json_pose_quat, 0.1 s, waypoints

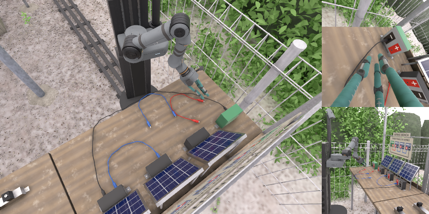R 484 312 86, 58 52 -63, 49 39 78, 27. Base. Camera 964 -211 1093, -43 20 -88, 34 94 4
{"arm": {"position": [0.484, 0.312, 0.086], "rotation": [0.172, 0.383, 0.816, 0.397], "gripper": 0.027}, "base": [0.000, 0.000, 0.000]}

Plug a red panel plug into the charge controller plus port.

{"arm": {"position": [0.460, 0.282, 0.070], "rotation": [0.149, 0.326, 0.843, 0.400]}}
